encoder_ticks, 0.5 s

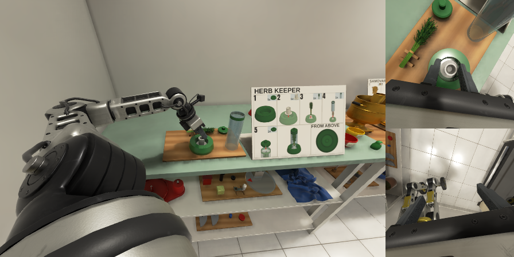R joints 10 112 13 120 -59 98 -148, 296 -359 254, 0 0 -100, 0 -100 0, 110. L joints 122 105 -121 115 -101 62 6, 397 461 85, 52 -6 -85, -12 -99 -1, 38. Torso joints 378. Base. Head 56 33. Camera 90 74 432, 47 70 -55, 83 -56 0
2167,3326,2195,3409,1378,3168,369,110,3435,3242,666,3357,904,2752,2113,38,378,0,0,2048,2686,2424

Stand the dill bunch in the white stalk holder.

2168,3325,2194,3409,1378,3169,369,110,3366,2885,671,2939,1103,3031,1853,38,378,0,0,2048,2686,2424
